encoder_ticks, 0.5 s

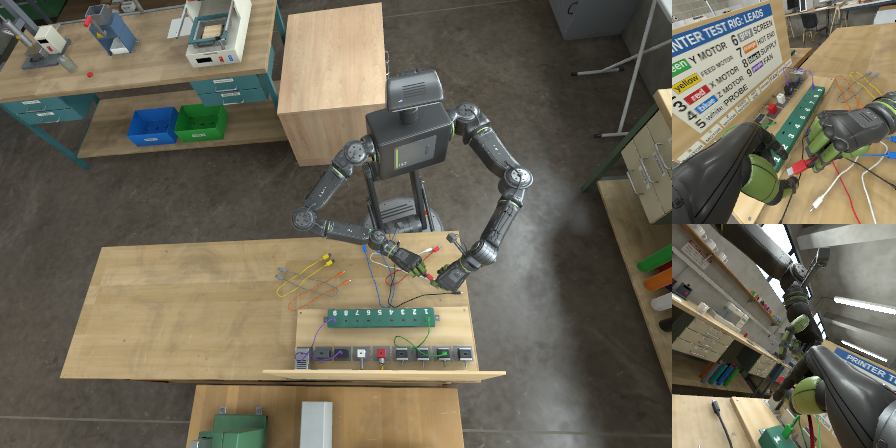R joints 57 59 -85 120 -38 -29 105, 511 -101 155, 62 42 -66, 55 38 75, 0, tips 9 49 121, 19 37 120, 6 46 63, -10 43 56, -22 42 51. L joints 89 11 -86 61 111 -61 -3, 547 -77 201, -34 -18 -92, -57 82 5, 16, tips 15 -25 125, 15 -68 126, 7 -43 75, -10 -41 66, -21 -39 59. Torso joints 465. Base. Camera 886 -349 1492, -46 -1 -89, 26 96 -15
2693,2716,1085,3408,1612,1722,3246,0,9,49,121,19,37,120,6,46,63,-10,43,56,-22,42,51,3060,2176,1071,2739,3313,1359,2009,16,15,-25,125,15,-68,126,7,-43,75,-10,-41,66,-21,-39,59,465,0,0,2048

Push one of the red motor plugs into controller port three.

2694,2715,1084,3408,1613,1722,3245,0,17,65,115,22,26,114,6,45,63,-11,42,56,-21,41,52,3038,2169,1049,2752,3311,1406,2009,16,16,-25,125,15,-68,126,7,-43,75,-10,-41,65,-21,-40,59,466,0,0,2048
